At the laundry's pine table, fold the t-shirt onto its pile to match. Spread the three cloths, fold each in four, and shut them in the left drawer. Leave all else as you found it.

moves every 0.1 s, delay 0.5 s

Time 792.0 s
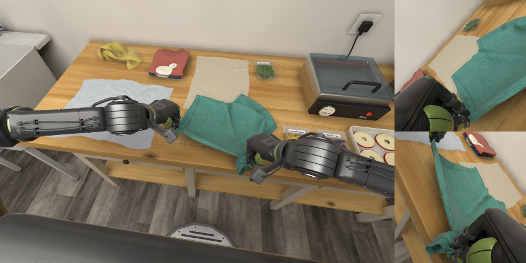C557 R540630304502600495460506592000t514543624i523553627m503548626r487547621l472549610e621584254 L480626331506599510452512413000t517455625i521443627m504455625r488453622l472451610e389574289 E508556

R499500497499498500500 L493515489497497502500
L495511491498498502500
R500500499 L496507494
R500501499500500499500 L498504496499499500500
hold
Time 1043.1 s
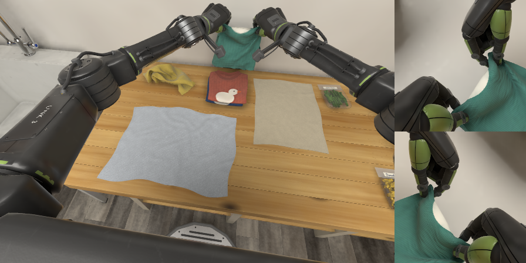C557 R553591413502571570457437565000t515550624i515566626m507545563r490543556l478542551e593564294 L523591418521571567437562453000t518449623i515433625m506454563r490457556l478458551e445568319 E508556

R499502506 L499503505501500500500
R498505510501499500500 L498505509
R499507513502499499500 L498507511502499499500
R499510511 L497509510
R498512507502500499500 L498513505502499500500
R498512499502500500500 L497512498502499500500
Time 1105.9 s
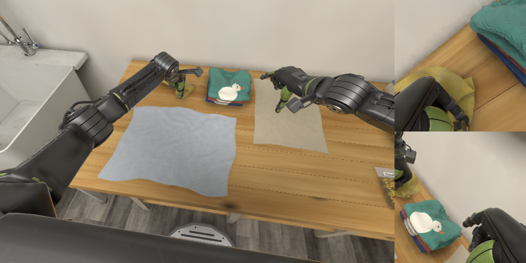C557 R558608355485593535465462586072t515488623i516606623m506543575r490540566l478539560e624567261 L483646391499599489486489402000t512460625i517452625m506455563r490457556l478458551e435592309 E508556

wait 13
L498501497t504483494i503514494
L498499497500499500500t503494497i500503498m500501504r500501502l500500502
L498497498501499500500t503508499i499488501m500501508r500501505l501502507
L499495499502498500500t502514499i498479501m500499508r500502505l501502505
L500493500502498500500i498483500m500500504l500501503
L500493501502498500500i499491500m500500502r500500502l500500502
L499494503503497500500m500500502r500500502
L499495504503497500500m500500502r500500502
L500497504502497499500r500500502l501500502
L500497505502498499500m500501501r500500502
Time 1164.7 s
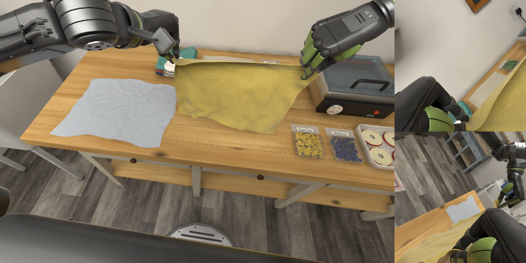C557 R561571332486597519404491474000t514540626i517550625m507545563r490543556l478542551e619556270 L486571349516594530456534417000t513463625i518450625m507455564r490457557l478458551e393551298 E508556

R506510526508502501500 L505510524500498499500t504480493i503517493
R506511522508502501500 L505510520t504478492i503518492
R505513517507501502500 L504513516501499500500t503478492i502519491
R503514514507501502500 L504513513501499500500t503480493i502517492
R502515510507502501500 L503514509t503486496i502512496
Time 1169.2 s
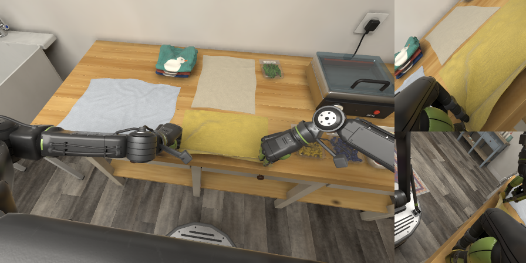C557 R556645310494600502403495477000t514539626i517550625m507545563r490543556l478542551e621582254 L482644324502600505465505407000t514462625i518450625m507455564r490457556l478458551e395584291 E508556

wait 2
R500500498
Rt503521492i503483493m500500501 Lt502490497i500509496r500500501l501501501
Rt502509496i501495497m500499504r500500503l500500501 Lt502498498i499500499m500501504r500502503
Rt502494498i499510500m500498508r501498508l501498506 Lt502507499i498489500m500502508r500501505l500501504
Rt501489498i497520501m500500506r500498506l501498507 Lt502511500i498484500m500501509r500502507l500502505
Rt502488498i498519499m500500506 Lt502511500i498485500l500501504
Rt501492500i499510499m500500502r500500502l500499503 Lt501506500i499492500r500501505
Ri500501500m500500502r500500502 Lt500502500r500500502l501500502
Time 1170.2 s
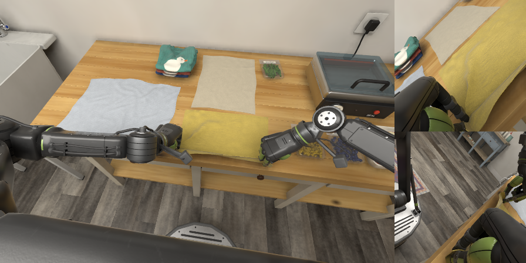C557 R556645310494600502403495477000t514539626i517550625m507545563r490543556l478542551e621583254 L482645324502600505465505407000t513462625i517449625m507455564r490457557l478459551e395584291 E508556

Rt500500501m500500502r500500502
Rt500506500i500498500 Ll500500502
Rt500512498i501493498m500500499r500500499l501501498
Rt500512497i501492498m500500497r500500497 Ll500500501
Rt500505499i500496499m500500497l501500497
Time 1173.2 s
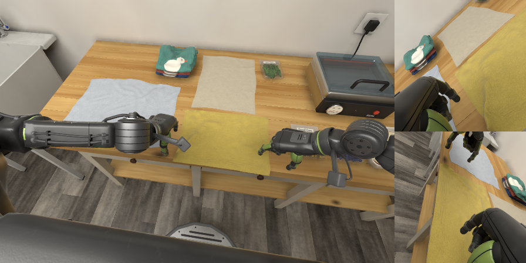C557 R558631307497600501417497555050t515502625i515591626m506543574r490541566l479539559e630571238 L478631323501600503473503404051t515498624i515408625m507457574r490460566l478461559e393579292 E508556

R502498502500519500500e498505508 L498498500
R502498502500518499500 L499498500499499500500
R502498503500518499500 L499499500499499500500
R503498503500519500500 L498499501500498500500
R504499503500519500500 L498499501500498500500
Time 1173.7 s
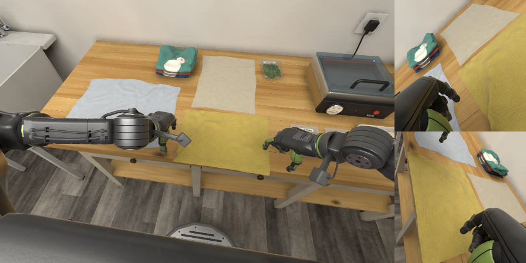C557 R559629308498600501440498580050t515502625i515591626m506543574r490541566l479539559e631571236 L478629324500600502476502403051t515498624i515408625m507457574r490460566l478461559e393578293 E508556

R503499504500519499500 L499499501499498500500
R503500504499518499500 L499499501
R503500504499515500500 L499500501
R502500503500512500500 L499500501500499501500e503496505
R502500502500508499500
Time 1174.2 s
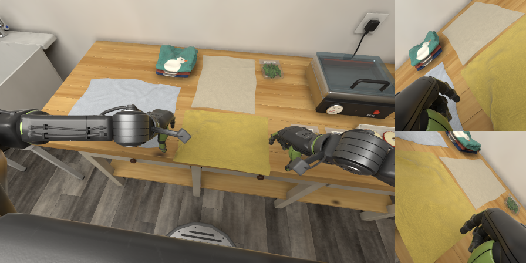C557 R561627310499600501471499596050t515502625i515591626m506543574r490541566l479539559e630573238 L477627325500600501479501402051t515498624i515408625m507457574r490460566l478461559e393577293 E508556

R501500501500505499500
hold
hold
hold
hold
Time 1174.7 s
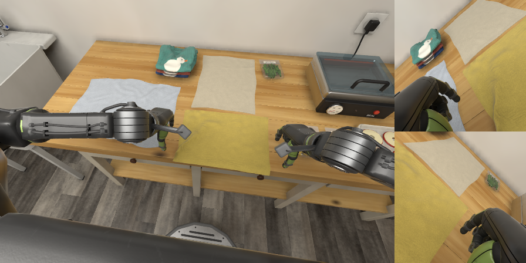C557 R563627312499600500500500600050t515502625i515591626m506543574r490541566l479539559e627578242 L476627326500600500481500402051t515498624i515408625m507457574r490460566l478461559e394576294 E508556

R498501496502500500500t500503500i500497500 L500501496501500499500t500495500i500505500
R497503493504500500500t500511500i500490500 L501502493503500499500t500488500i500513500
R495505489506501499500i500489500 L502505488506499499500t500488500i500513500
R494506486508501499500t500510500i500490500 L504506484509499499500t500489500i500511500
R493507485510501499500t500509500i500496500 L504508482511499499500t500497500i500505500
R493508484511502499500t500502500i500495500 L504509482511500499500t500498500i500503500
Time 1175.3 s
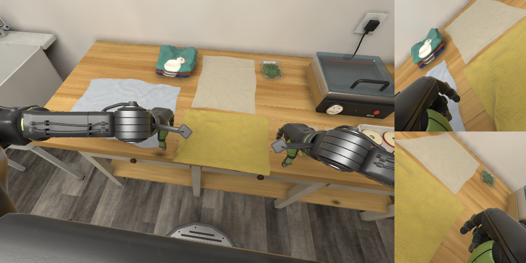C557 R563627313500600500505500600050t515502625i515591626m506543574r490541566l479539559e627579244 L476627326500600500481500402051t515498624i515408625m507457574r490460566l478461559e394576294 E508556

R492509485512502498500t500502500 L505510483511500498500t500498500
R493510487512502498500t500500499 L505510485512499498500t500501500
R494510488512502499500t500508499i500492499m500500499r500500499l500500499 L504510486512499498500t500495499i500506499
R494510490512501499500t500503499i500496499m500501500l500499500 L504510487512499498500t500499500i500501500
R494511491512501499500t500501500i500501500r500499500l500500501 L503511489512499498500t501493499i501506499e507514496
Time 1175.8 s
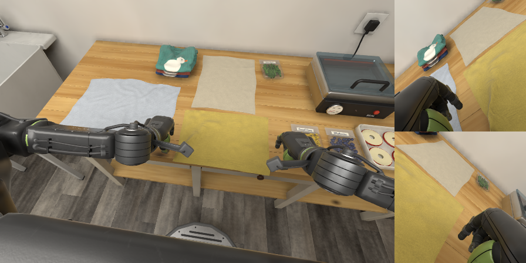C557 R561629308501599512506488599030t515515625i515578626m506543574r490541566l479539559e627581239 L478629321502599512483513402029t515484624i515424625m507457574r490460566l478461559e395581292 E508556

R495511492512502498500m500500501r500500501e493514496 L503511490512500499500t500500501i500498500
R496511492513502498500e493513496 L502511492512500499500t500501500
R496511493513501499500e492514495 L502512493512499498500t500502500i499496501
R497512494512501499500e492514495 L501512494512499498500
R497511496512502499500 L501512494512499498500
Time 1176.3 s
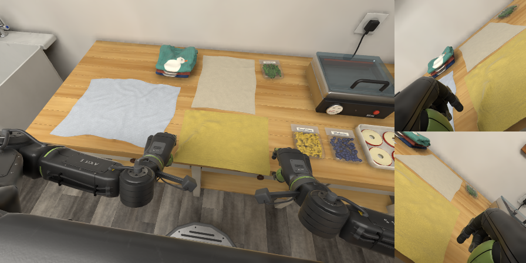C557 R557634303504594533509467594021t515521624i515571625m506543573r490541566l479539559e624589233 L480634314505594533485534407024t515481624i515428625m507457574r490460566l478461559e398592288 E508556

R498511497511502499500 L501512495511500498500
R498512498510501499500 L501512497509500498500
R499512501 L500512501505500499500
R500512503502500499500 L500513504
R501512505 L500513506
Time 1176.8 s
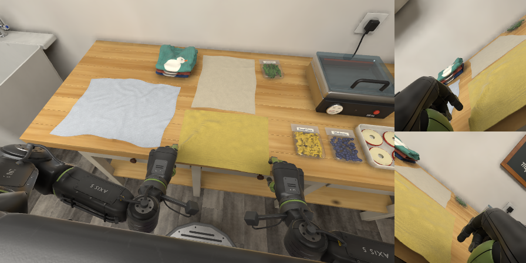C557 R555639300507585553510447584024t515520624i515574626m506543574r490540567l478539560e621596228 L482639311508584553487554417025t515481624i515426625m507457574r490460566l478461559e402600285 E508556

R501513505 L501512505
R501511504 L500511503
R500510502 L500510501e504499504
R500507500 L500507500
R500505499 L500504500
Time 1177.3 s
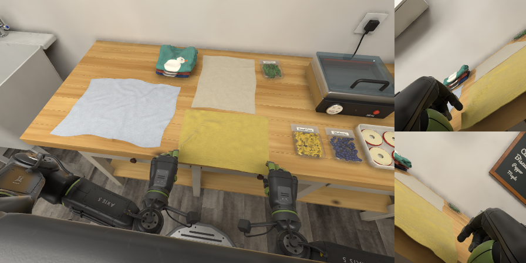C557 R555646301509577564511436576024t515520624i515574626m506543574r490540567l478539560e617602227 L483646312510577563489564424025t515481624i515425626m507457574r490460566l478461559e404605282 E508556

L500503499
hold
L499502499
Li501503499
R499501499
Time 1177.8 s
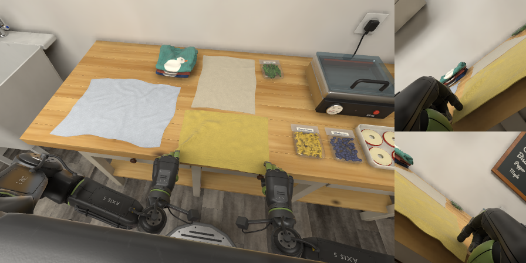C557 R555651303509577564511436576024t515520624i515574626m506543574r490540567l478539560e616603227 L483651313510577563489564424025t515481624i515425626m507457574r490460566l478461559e405605282 E508556

hold
R499502498 L499502497
R500502496 L499502496i501504500
R499502495i499498499 L499503495
R499501494 L499502493i500505500
R499501494 L499502492i500506500
R499501494i501496500 L499502493
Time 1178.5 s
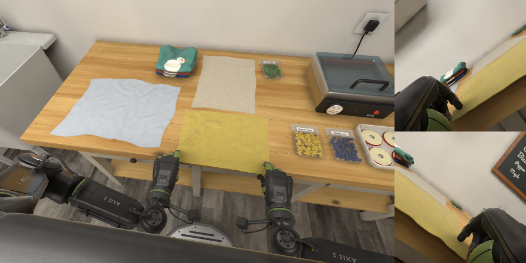C557 R555651303509577564511436576024t515520624i515575626m506543574r490540567l478539560e616603227 L483651314510577564489564424026t515481624i515424625m507457574r490460566l478461559e405605282 E508556

R499501494 L498502494i500507500
R499501495 L498502494
R500501496 Li501508499
Ri500495500 L499503497
Li501508499
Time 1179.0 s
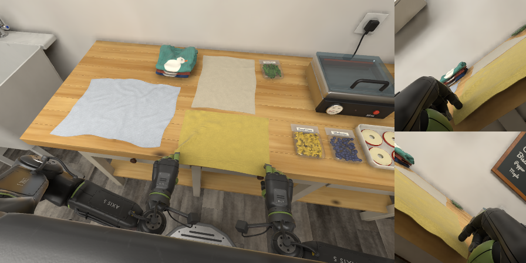C557 R555652301509577564511436576025t515520624i514576625m506543574r490540567l478539560e616603226 L483651311510576564489564424026t515481624i515423626m507457574r490460566l478461559e405606281 E508556

Li501508499
hold
Ri501495499 Li501509499
Rt500502500 Lt500499500i501507499
R500501500t500504500i500498500 L500502498t500496500i500503499
R500499501t500504500i500501500 L500501499i500501500
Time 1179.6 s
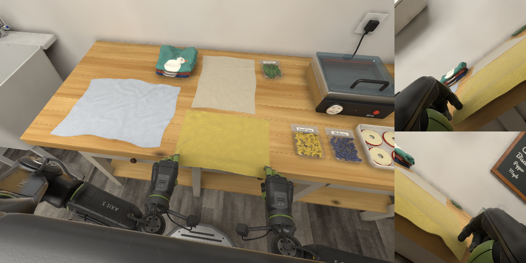C557 R555652300509576564511436576025t515520624i515575626m506543574r490540567l478539560e616603225 L482651310510576564489565425025t515481624i515424626m507457574r490460566l478461559e405607281 E508556

R500498502t500504500 L500499500t500496500
R501497502t500503500 L500498501t500497500i501500500
R500497502t500503500 L500497502t500497500
R500497502t500503500 L500497502t500497500
R500497501t500503500 L500497501t500497500
R500496501t500503500 L500497501t500497500
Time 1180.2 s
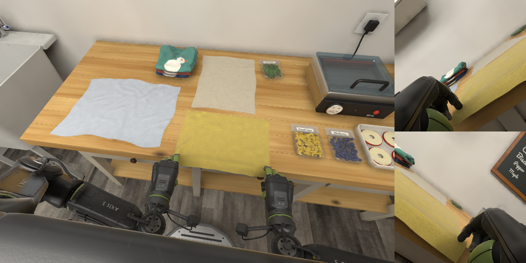C557 R555651300509577563511436576020t515524624i515575625m506543574r490540567l478539560e616603226 L483651310510577563489564424022t515477624i515424625m507457574r490460566l478461559e405606281 E508556

R500497501t500503500 L500496501t500497500
R500497501t500501500i500497500r500500499l500500499 L500496501t500499500i500503500
R500497501t500499500i500499500 L500497501t500501500i500501500
R500497501t500502500i500496500 L500498501t499497500i499504500
R500498501i500496500 L500498500i499504500
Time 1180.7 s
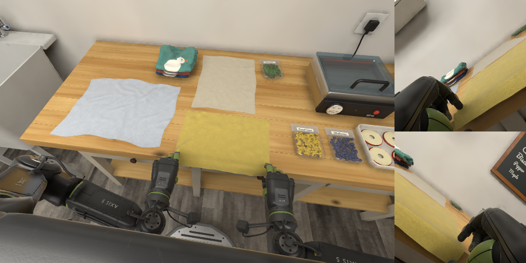C557 R555650301509577563511436576016t515528624i515575625m506543574r490540567l478539560e616603226 L483650311509577563489564424018t515473624i516424625m507457574r490460566l478461559e404606281 E508556

Ri500496500l501500500 Lt500497500i500504500
Rt500503500i500496500 L500500499t500497500i500505500
Rt499502500i499496500 Li500505500
Rt499503500i499496500 Lt500497500i500505500
Rt500503500i500495500 Lt500497500i500505500
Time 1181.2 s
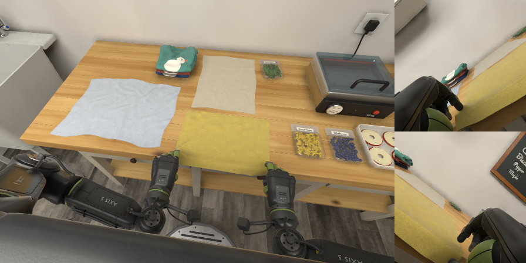C557 R555648302509577563511436576013t516530624i515572625m506543574r490540566l478539559e617602226 L483648313509577563489564424013t515470624i515427625m507457574r490460566l478461559e404605282 E508556

Rt500503500i501495500 Lt500497500i500505500
Rt500503500i501495500 Lt500497500i500505500
Rt500503500i500495500 Lt500497500i501505500
Rt500503500i500495500 Lt500497500i501505500
Rt500503500i500495500 Lt500497500i501505500
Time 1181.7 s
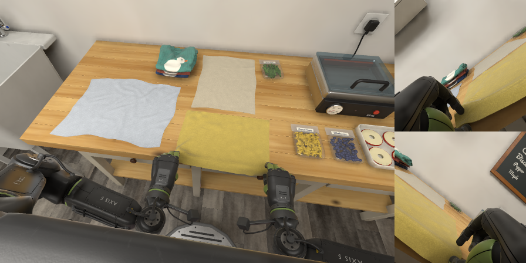C557 R555648302509577564511436576006t515534624i515567625m506543574r490540566l479539559e617602226 L483648313509577563489564424006t515466624i515434625m507457574r490460566l478461559e404605282 E508556

Rt500503500i501495500 Lt500496500i500505500
Rt500504500i501495500 Lt500496500i500505500
Ri501495500 Lt500496500i501506499
Rt500503499i500496499 Lt500494500i501507499
Rt501511497i502488496m500500498r500500498l500500498 Li501507498
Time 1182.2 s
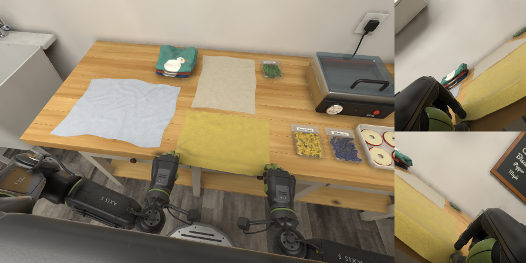C557 R555648302509577564511436576000t515539624i516559626m506543574r490540566l479539559e617602226 L483648313509577563489564424000t515461624i516442626m507457574r490460566l478461559e404605282 E508556

Rt501517494i503483493m500500497r500500497 Lt500495499i500504499
Rt502518493i503482492m500500497r500500497l500500497 Lt501489496i502513496m500500499r500500499
Rm500500497r500500497 Lt502481493i504519493m500500497r500500497l501500497
Rm500500497r500500497l501501498 Lt502477492i504523491
Rm500500497r500500497l501501498 Lt501478492m500500497r500500497
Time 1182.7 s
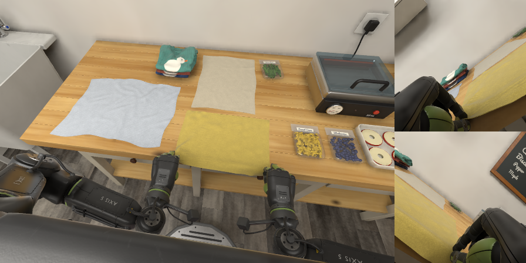C557 R555648302509577564511436576000t515542624i516553626m506543574r490540566l479539559e617602226 L483648313509577563489564424000t515459626i516445626m507457574r490460566l478461559e404605282 E508556

Rm500500497r500500497l500501498 Li496518492m500500497r500500497l500500498
Rm500500497l500500498 Lt506480493i501520491m500500497l500500498
Rm500500497r500501497l500500498 Lm500500497r500500497l500499498
Rm500500497l500501498 Lm500500497l501499498
Rm500501498 Lm500500497r500499497l500499498
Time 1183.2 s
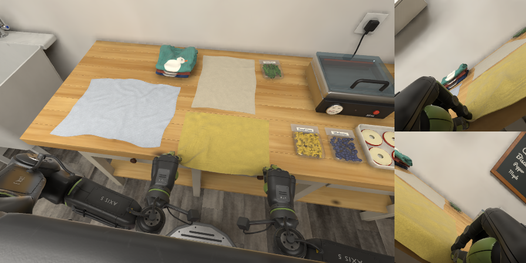C557 R555648303509577564511436576000t515544624i519552626m506543569r490540561l479540555e617602226 L483648313510577563489564424000t512455625i522449626m507457571r490460563l479461557e404605282 E508556

Rr499501499l500501499 Lm500500497l500499498
Rm500501499 Lm500500497
Rt501511495i500487494m500500501r500501501l500500501 Lm500500497r500499499l500499499
Rt500494499i498502498m500499505r500500503l500500503 Lm500500497
Rt500479500i497518500m500500506r500498508l501498504 Lr499499499
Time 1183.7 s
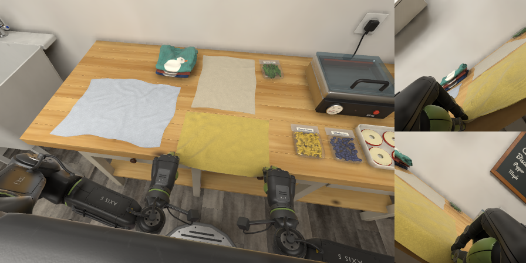C557 R555648303509577564511436576000t515544624i519552626m506544564r490541557l478541552e617602226 L483648313510577563489564424000t508455624i517448626m507455568r490460559l479460553e404605282 E508556

Rt500477501i497522501m500500506l501498506 Lr499499499l500500499
Rm500500503r500500504 Lm500500498r500499499
Rm500500502r500500502l500499503 Lr500499499
Rm500500504r500500502
Rl500500501 Lm500501498
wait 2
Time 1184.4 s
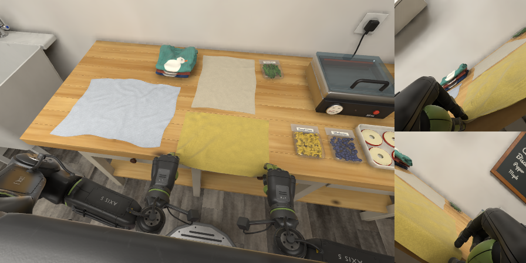C557 R555648303509577564511436576014t515527624i517567626m506544569r490540563l479540556e617602226 L483648313510577563489564424000t508455624i517448626m506454565r490458556l478458551e404605282 E508556

hold
hold
hold
R499501498
R499503497
R499505495e498502505
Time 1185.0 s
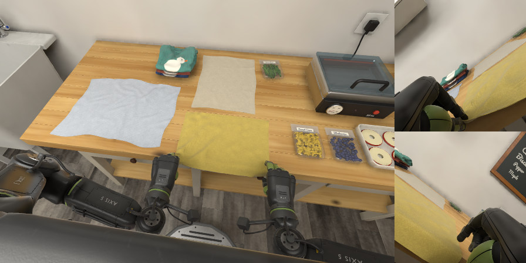C557 R555648303509577564511436576025t515519625i516575626m506544574r490540566l478539559e617602226 L483648313510577563489564424000t508455624i517448626m506454564r490457556l478458551e404605282 E508556

R498506495e498502505
R498507496
R499507496
R499506496
R499504498
Ri499499499
R500501501
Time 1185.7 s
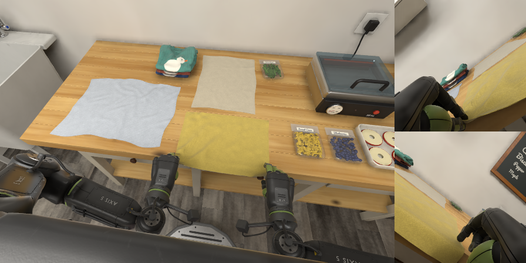C557 R555650301509577564511436576025t515519625i516575626m506544574r490540566l478539559e616603227 L483648313509577563489564424000t508455624i517448626m506454564r490457556l478458551e404605282 E508556

R500501504
R501501506
R501501507i500498500
R501501507
R501501505
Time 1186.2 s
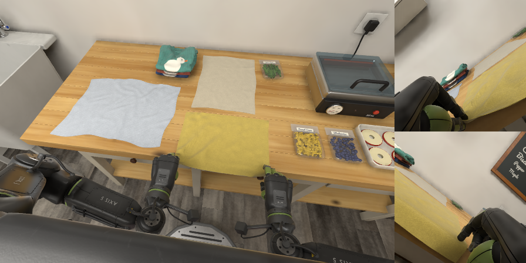C557 R554652300509577564511436576026t515519625i515576626m506544574r490540566l478539559e615604226 L483648313510577563489564424000t508455624i517448626m506454564r490457556l478458551e404605282 E508556

R500501503
hold
hold
R500501499
hold
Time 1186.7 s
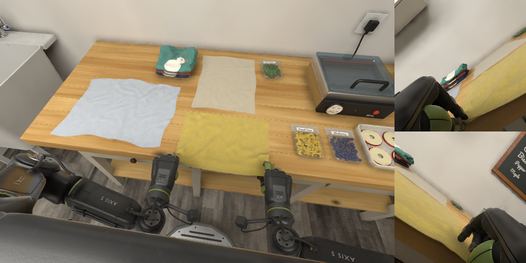C557 R555652304509577564511436576025t515519625i515575625m506544574r490540566l478539559e615604228 L483648313510577563489564424000t508455624i517448626m506454564r490457556l478458551e404605282 E508556

hold
R500501500
R501500502i500498500
R501499504
R501498505
R500496503
R499494501
R499493500i500501500
R500492499
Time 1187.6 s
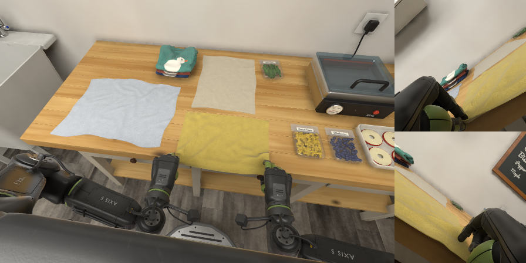C557 R555652305509577564511436576025t515519625i515574625m506544574r490540566l478539559e615604228 L483648313510577563489564424000t508455624i517448626m506454564r490457556l478458551e404605282 E508556

R500492499
R500492499
R500491499
R500492499
R499494499
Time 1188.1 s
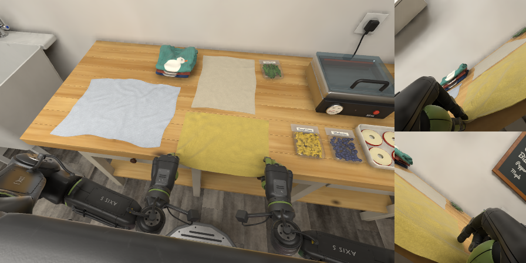C557 R555649307509577564511436576025t515519625i515573625m506544574r490540566l478539559e616603229 L483648313510577563489564424000t508455624i517448626m506454564r490457556l478458551e404605282 E508556

R499496499
hold
hold
hold
hold
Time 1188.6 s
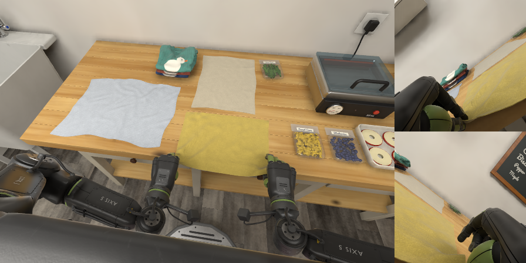C557 R556644307509577564511436576025t515519625i515574625m506544574r490540566l478539559e617601229 L483648313510577563489564424000t508455624i517448626m506454564r490457556l478458551e404605282 E508556

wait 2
Rt500506500i500495500
R500501498
R500501497t500506500i500495500
R500502497t500505500i500495500e500500506
R499502497t500505500i500495500
Rt500505500i500495500
R499501498t500505500i500495500
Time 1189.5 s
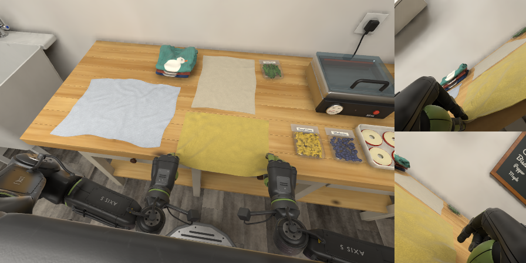C557 R555643307509577564511436576021t515522625i515572625m506544574r490540566l478539559e617601229 L483648313510577563489564424000t508455624i517448626m506454564r490457556l478458551e404605282 E508556

R499501497t499505500i500495500
Rt499505500i500495500
R500501498t500505500i501495500
R500501498t501506500i501495500
R499501497t500506500i500495500
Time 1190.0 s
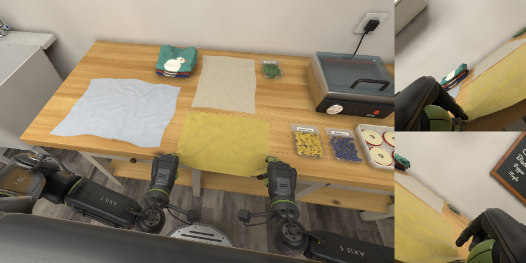C557 R555644306509577564511436576009t515530625i515564625m506544574r490540566l478539559e617601229 L483647313510577563489564424000t508455624i517448626m506454564r490457556l478458551e404605282 E508556

R499501497t500506500i500495500
R499501497t500507500i501494500
R500502497i501494499
Rt500507499i501492498
R499502498t500511497i501489497m500500499r500500499
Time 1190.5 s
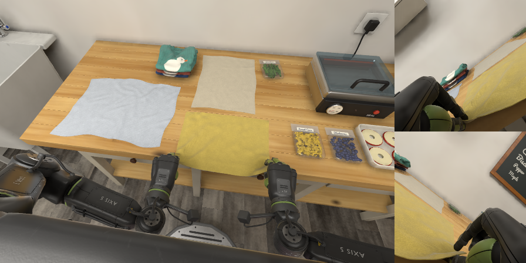C557 R555644306509577564511436576000t515538625i516557626m506544574r490540566l478539559e617601229 L483647313510577563489564424000t508455624i517448626m506454564r490457556l478458551e404605282 E508556

R499501498t501518494i503483494m500500497r500500497l501500497
R499501497t502523491i504478491
R500501497m500500497r500500497
Rm500500497r500500497l501501498
Rm500500497l501501498
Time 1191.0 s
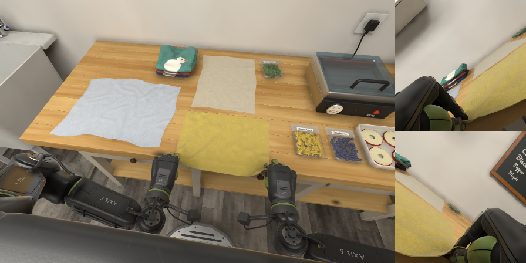C557 R555645305509577564511436576000t515541626i516553626m506544574r490540566l478539559e617601228 L483647313510577563489564424000t508455624i517448626m506454564r490457556l478458551e404605282 E508556

Rm500500497r500500497l500500498
Rm500500497l500500498
Rm500500497r500501497l500500498
Rm500500497l500501498
Rm500500497r500501498l500501498
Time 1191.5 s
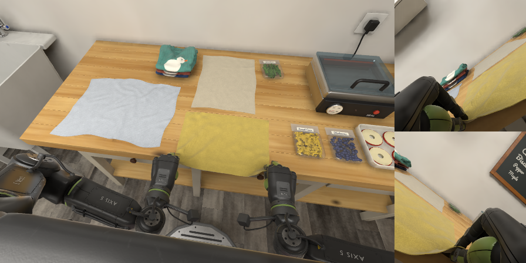C557 R555645304509577564511436576000t515542626i517552626m506544570r490540562l479540556e617601228 L483647313510577563489564424000t508455624i517448626m506454564r490457556l478458551e404605282 E508556

Rm500501498r500501498
Rm500501498l500501499
Rr499501499
Rr499502499
R499498499499500500500 L500497500e502496506
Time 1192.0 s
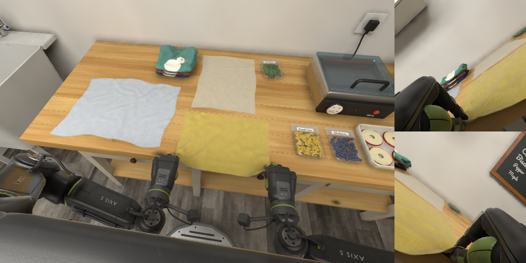C557 R555645304509577564511436576000t515542626i517552626m506544565r490541558l479541552e617601228 L483647313510577563489564424000t508455624i517448626m506454564r490457556l478458551e404605282 E508556

R500495500498500501500 L500493501499500500500e501493508
R501491503497500501500 L500487503497500501500
R501488505496500500500 L500483504496500501500
R501486506495500500500 L500480507495500501500
R501485508494500501500 L500480509494500501500
R502485510494500501500 L502481511494500500500
R502486511493500501500 L502483512493500500500
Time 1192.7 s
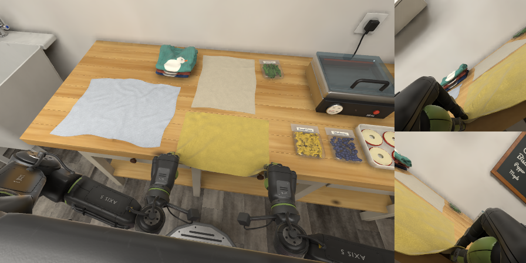C557 R555644304509578562511437577000t515542626i517552626m506545562r490543556l478542551e618601228 L483646313510577563489564424000t508455624i517448626m506454564r490457556l478458551e404604283 E508556

R503486513493500501500 L502484515493500501500e500483515
R503486516492500501500 L503484517493500501500e502482516
R504487518492500501500 L504485519492500501500e502482515
R504488520492500501500 L504488521492500501500e502482514
R504492520492500501500 L504492522492500501500
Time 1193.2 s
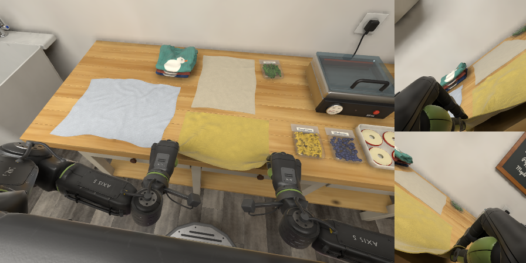C557 R556637309508583555512445583000t515543626i517552626m506545562r490543556l478542551e620597231 L483637317508583555488555418000t508455624i517448626m506454564r490457556l478458551e402598287 E508556

R504495520492500502500 L504495522492500501500
R504498520492500502500e497493521 L504498521492500501500
R504500521492501501500e496494523 L504499522492500501500
R504502521491500501500 L504501523492500501500
R505502522491500501500 L504502523491500501500
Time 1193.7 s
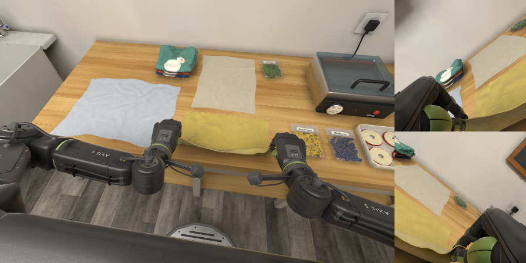C557 R558630317506590542513457590000t515543625i517552626m506545562r490543556l478542551e621593239 L485629327506590542487543410000t508455624i517449626m506454564r490457556l478458551e402590293 E508556

R505502521492500501500 L504502522491500501500
R504503520492500501500 L504502521492500501500
R504504519492500501500 L504504520493500501500
R503506518493500501500 L503507519494500501500e512496509
R503509517494500501500 L503511518494500501500e513496509
